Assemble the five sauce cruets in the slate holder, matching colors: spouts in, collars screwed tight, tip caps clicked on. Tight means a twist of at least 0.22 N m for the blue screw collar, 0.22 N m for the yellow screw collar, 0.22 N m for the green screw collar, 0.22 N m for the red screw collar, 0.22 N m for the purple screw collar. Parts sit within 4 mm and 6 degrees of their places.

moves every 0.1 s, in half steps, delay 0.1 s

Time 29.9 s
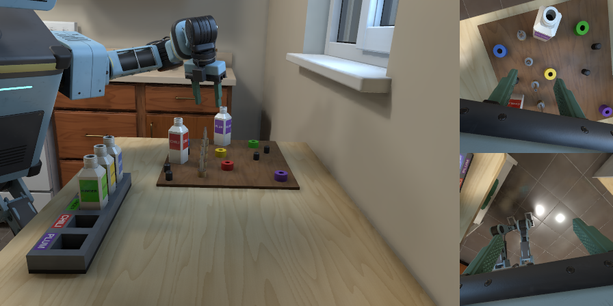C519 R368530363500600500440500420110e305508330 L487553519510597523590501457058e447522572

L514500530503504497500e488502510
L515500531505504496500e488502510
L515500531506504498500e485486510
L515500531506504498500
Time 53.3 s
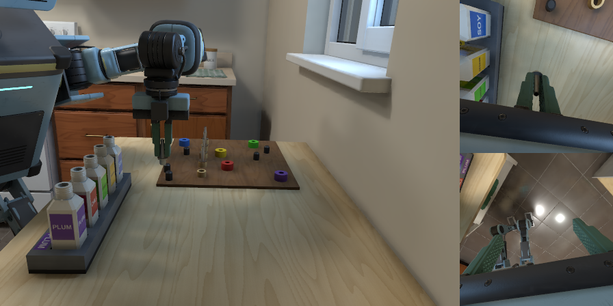C519 R368530363500600500440500420110e305508330 L466564431499600501600501506010e473512510

L447466398e477476397
L449464397e469478396
L447464398e460480395
L447466398e453484399
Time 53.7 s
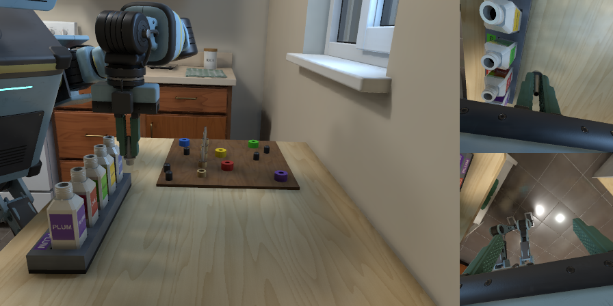C519 R368530363500600500440500420110e305508330 L456558411499600501600501506010e468507487

L447466398e444486401
L449470400e437490404
L452478407e433494413
L465498433e449502438
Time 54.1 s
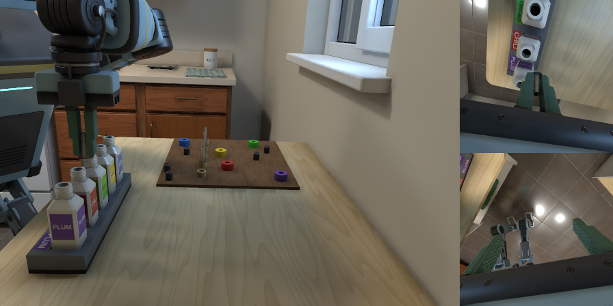C519 R368530363500600500440500420110e305508330 L443550387499600502600501506010e455504464

L481514458
L493516482
hold
hold
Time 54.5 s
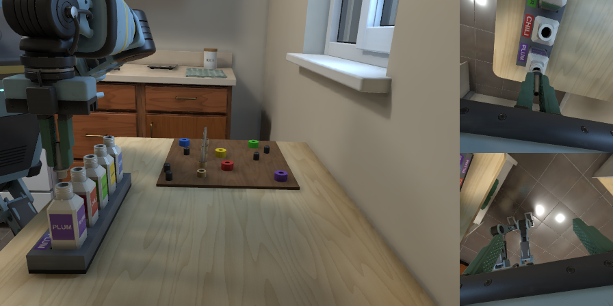C519 R368530363500600500440500420110e305509330 L439551379499600501600501506010e447505454

hold
L503508500
L502516499
L500522500
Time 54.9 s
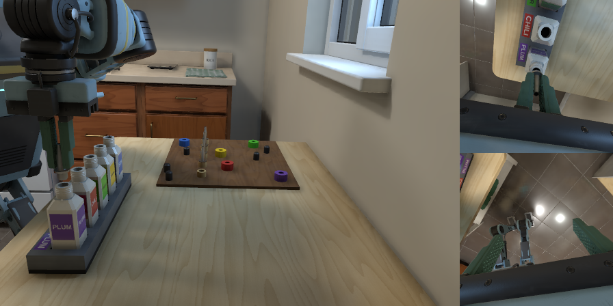C519 R368530363500600500440500420110e305509330 L439553379499600501600501506010e448505455

L500520500
L500520500
L500518500
hold
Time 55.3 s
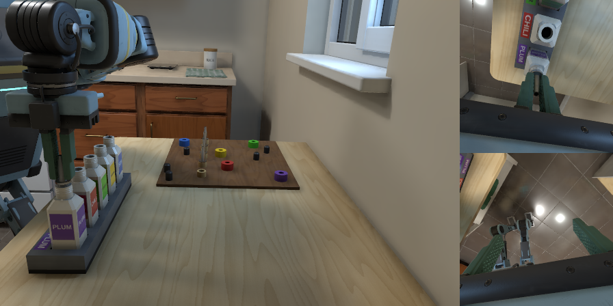C519 R368530363500600500440500420110e305509330 L439557379499600501600501506010e449508454

L500504500
L500502500
hold
L500502500500500500514
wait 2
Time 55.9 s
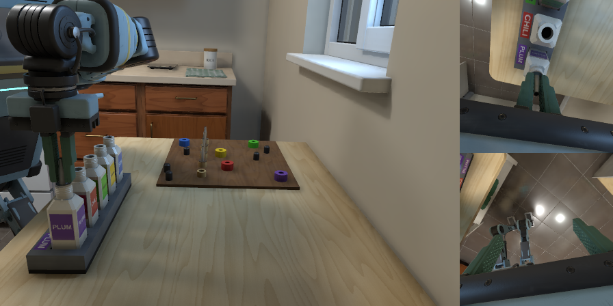C519 R368530363500600500440500420110e305509330 L439558379499600501600501506014e449508455

hold
hold
hold
L500478500
L501456504
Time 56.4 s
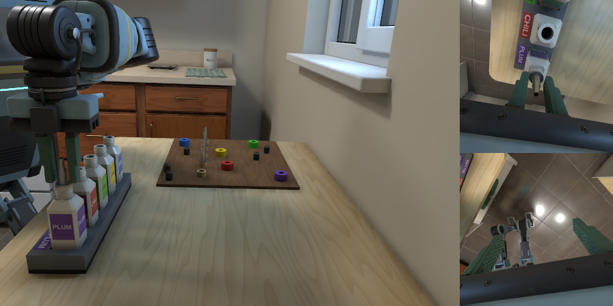C519 R368530363500600500440500420110e305509330 L439558379499600501600501506024e449509455

L513446531e513466531
L528452562e537468560
L540480589e557482585
L544510604501500502508e565500602
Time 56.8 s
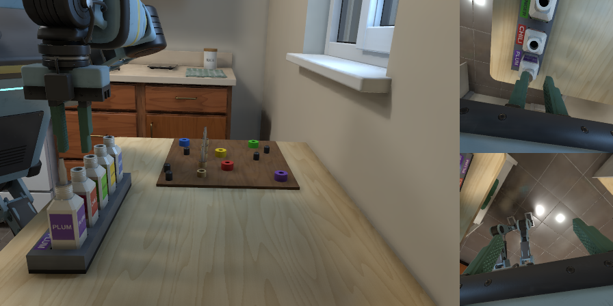C519 R368530363500600500440500420110e305509330 L443547388500600500600500506024e452503461

L546524610e563512608
L546528612e554514613
L546528612e544516614
L547530611e534518614
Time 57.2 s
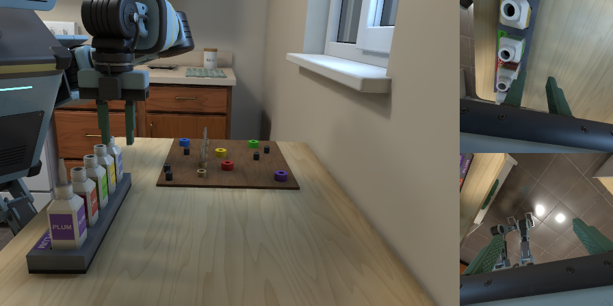C519 R368530363500600500440500420110e305508330 L453552412499600500600501506032e466504484

L547530611
L547528611
L547528611
L546528612500500500500e498524613
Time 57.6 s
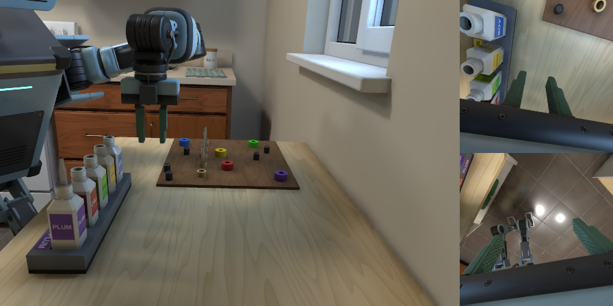C519 R368530363500600500440500420110e305509330 L464558436499600501600501506032e472509509

L546526612
L547526611
L546528610
L546528610
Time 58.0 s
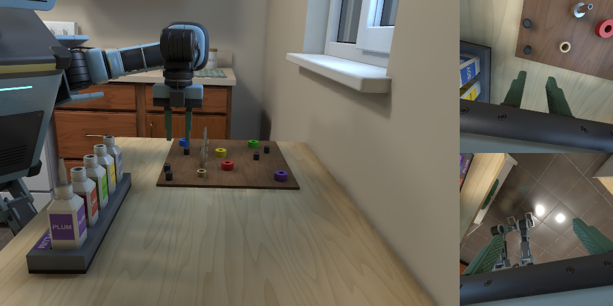C519 R368530363500600500440500420110e305508330 L474564460499600500600501506032e470516534

L545526608
L541526601
L532526577
L522524549
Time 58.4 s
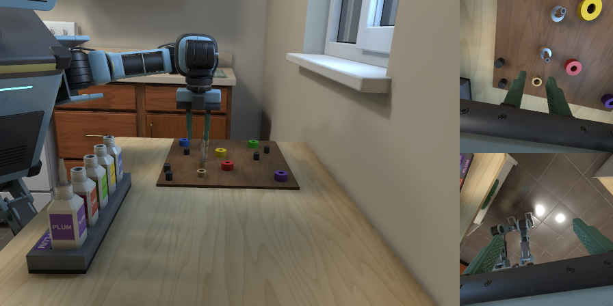C519 R368530363500600500440500420110e305508330 L483570483499600500600501506032e462524554

L511514522
hold
L500500500502500499500
hold
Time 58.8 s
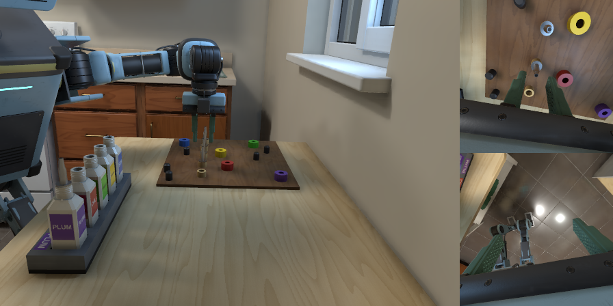C519 R368530363500600500440500420110e305508330 L485573487499600500600501506032e459526559

L500502500
L502510499
L502520499e497498500
L500536500e498500501
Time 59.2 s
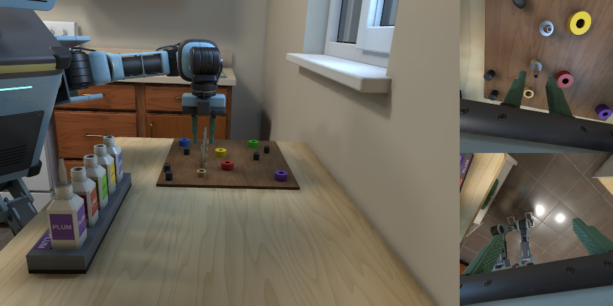C519 R368530363500600500440500420110e305508330 L485574487499600501600501506032e459526559

L500546500
L500548500
L500540500
L500524500
